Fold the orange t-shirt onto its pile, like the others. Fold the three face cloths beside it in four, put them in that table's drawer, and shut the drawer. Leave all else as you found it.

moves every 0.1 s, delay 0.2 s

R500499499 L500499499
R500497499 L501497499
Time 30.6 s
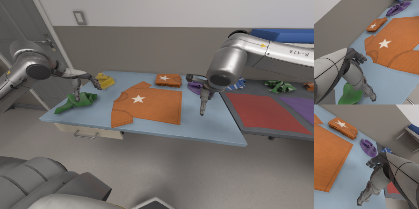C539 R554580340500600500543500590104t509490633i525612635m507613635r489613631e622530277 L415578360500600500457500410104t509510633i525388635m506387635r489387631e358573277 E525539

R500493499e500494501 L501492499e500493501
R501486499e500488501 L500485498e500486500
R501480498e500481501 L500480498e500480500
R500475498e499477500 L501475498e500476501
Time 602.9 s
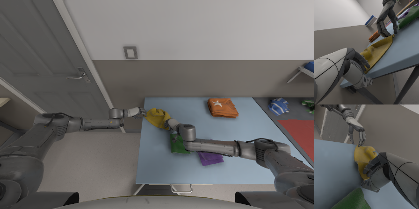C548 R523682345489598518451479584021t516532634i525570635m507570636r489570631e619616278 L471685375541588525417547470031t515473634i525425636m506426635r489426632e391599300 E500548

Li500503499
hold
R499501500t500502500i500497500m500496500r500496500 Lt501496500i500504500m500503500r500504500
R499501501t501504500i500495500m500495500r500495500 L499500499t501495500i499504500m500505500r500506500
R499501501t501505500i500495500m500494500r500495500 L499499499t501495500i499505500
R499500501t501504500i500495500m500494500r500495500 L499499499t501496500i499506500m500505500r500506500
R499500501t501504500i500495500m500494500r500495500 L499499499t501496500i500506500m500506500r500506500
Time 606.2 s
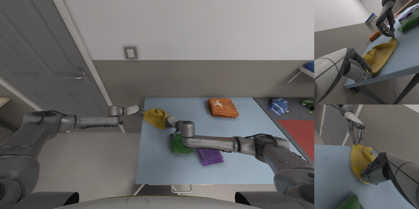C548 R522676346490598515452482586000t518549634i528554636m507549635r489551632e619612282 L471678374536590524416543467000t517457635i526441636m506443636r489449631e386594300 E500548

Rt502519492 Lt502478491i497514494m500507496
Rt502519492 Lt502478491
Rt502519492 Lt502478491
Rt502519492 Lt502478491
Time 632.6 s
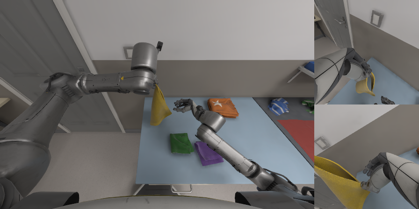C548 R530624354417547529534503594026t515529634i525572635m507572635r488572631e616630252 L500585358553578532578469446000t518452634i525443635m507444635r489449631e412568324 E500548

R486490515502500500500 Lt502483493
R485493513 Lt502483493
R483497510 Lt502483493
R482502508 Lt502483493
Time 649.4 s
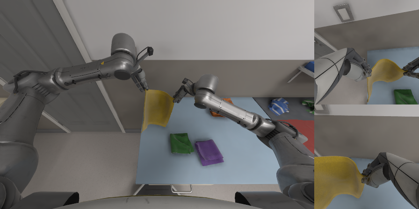C548 R530617359450586490515520597000t517542635i526555636m506546633r488551631e622597292 L486592355536591479531467411000t518452634i525443635m507444635r489449631e393561316 E500548

R498486494495492490500t502522491e494476521 L488508496499512504500t502482492
R498486494496492489500t502522491 L488508497499511505500t502482492
R498487493496492489500t502522491 L488509496499511505500t502482492
R498488493496492489500t502522491 L488511495499511505500t502482492
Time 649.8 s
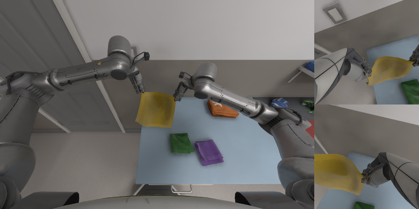C548 R530612357463591480508525597000t517542635i527555636m506546633r488551631e622589298 L481595354527593473519467407000t518452634i525443635m507444635r489449631e391561314 E500548

R498488492496491489500t502522491 L487511495499511505500t502482492
R497489492496491489500t502522491 L486512495499512505500t502482492
R497490492496492490500t502522491 L487512495499512504500t502482492
R498491493496493491500t502522491 L489510496499509504500t502482492
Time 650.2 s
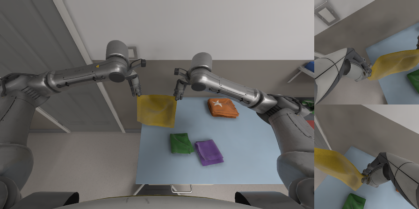C548 R530608354481594471500530596000t517542635i527555636m506546633r488551631e618580305 L475600352515594468506467406000t518452634i525443635m507444635r489449631e388561312 E500548

R499494494497495493500t502522491 L491508496499507503500t502482492
R500496496t502522491 L495505497t502482492
R500498497500499499500t502522491 Lt502482492
Rt502522491 Lt502482492
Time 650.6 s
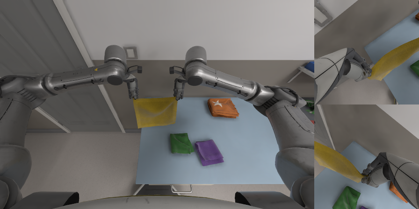C548 R530605351495594465496534594000t517542635i527555636m506546633r488551631e614574311 L471605351506594465496465406000t518452634i525443635m507444635r489449631e385562310 E500548

Rt502522491 Lt502482492
Rt502522491 Lt502482492
Rt502522491 Lt502482492
R500499499t502522491 Lt502482492
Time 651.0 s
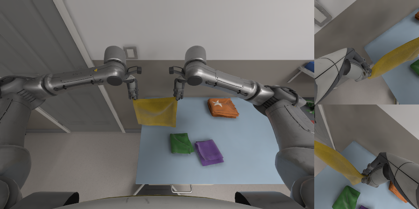C548 R530605351495594466495534594000t517542635i527555636m506546633r488551631e613574311 L471605351506594465496465406000t518452634i525443635m507444635r489449631e384562310 E500548

Rt502522491 L500499499500501500500t502482492
Rt502522491 Lt502482492
Rt502522491 Lt502482492
Rt502522491 Lt502482492
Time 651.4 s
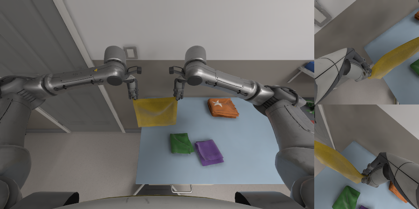C548 R530605351495594466495534594000t517542635i527555636m506546633r488551631e614574311 L471605351505594465495465406000t518452634i525443635m507444635r489449631e384562310 E500548

Rt502522491 Lt502482492
Rt502522491 Lt502482492
Rt502522491 L501499498t502482492
Rt502522491 Lt502482492
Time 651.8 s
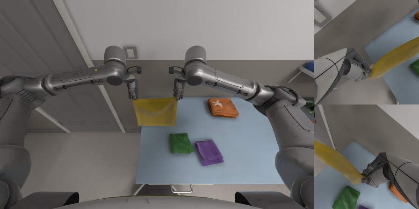C548 R530605351495594466495534594000t517542635i527555636m506546633r488551631e614574311 L471605351505594465495465406000t518452634i525443635m507444635r489449631e384562310 E500548

Rt502522491 L501499499t502482492
Rt502522491 Lt502482492
Rt502522491 Lt502482492
Rt502522491 Lt502482492
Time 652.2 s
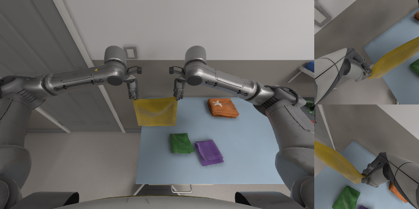C548 R530605351495594466495534594000t517542635i527555636m506546633r488551631e614574311 L471605351505594465495465406000t518452634i525443635m507444635r489449631e385562310 E500548

Rt502522491 Lt502482492
Rt502522491 Lt502482492
Rt502522491 Lt502482492
Rt502522491 Lt502482492
